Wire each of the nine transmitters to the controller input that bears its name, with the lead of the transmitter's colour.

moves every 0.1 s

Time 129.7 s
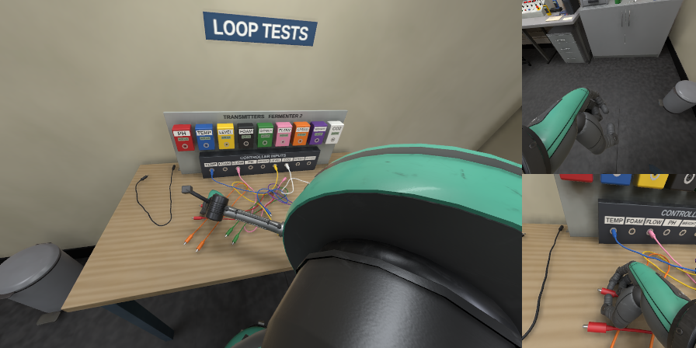C540 R454642362451586511520499598000t518535606i520557608m506543568r490540560l479539555e553599304 L360596205488589543579482559009t517470607i518435607m507457574r490460566l479461559e423524126 E448537

R500499500t502513493i502487492m500500497l500501498
R502490502t502515492i503485491m500500497r500501497l500501498
R506479505t502514493i503486492m500500497l500501498
R514470513499505500500t501509496i502490495l500501498
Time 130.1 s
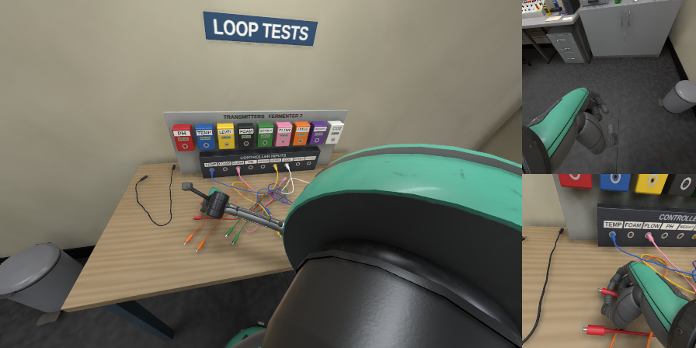C540 R455637363451586511520499598000t517535606i519556608m506544564r491541557l479541552e554598304 L360596205488589543579482559009t517470607i518435607m507457574r490460566l479461559e423524126 E448537

R523467521498511500500t501508496i501492495m500501498r499501499e506493510
R529469526498516499500l500501499e504493510
R531475528498518499500t501510495i502490494m500501499r499502499
R531482528498518499500t502512494i503489493
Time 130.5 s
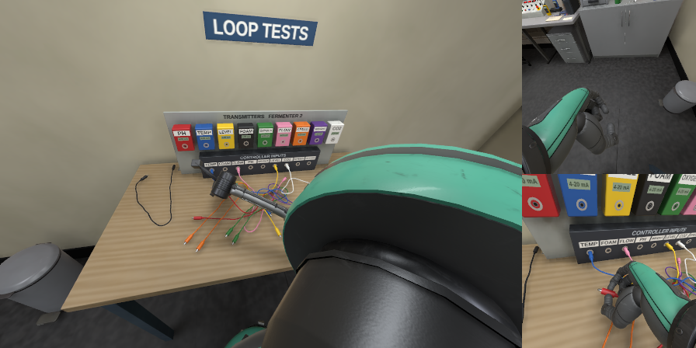C540 R466625373454587518540502592001t517535606i518556608m506545562r490542556l478542551e556596308 L360596205488589543579482559009t517470607i518435607m507457574r490460566l479461559e423524126 E448537

R530486526497518499500t502514493i503487492
R528489524497519500500t502515491i501485490
R527492523498519500500t503514492i497487492e493499506
R526495521498519500500t504515491i502486491e493498506
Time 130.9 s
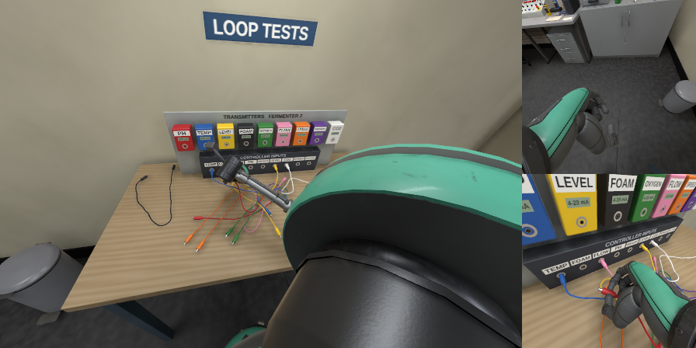C540 R477621383459588525560505580000t516535606i519556608m506545562r490543556l478542550e554596309 L360596205488589543579482559009t517470607i518435607m507457574r490460566l479461559e423524126 E448537

R525496520498518500500t503511495i502490494e491499506
R522497518498518500500t502508496i501492495e489500505
R521499516497518500500e488500506
R520501515497519501500e487499505
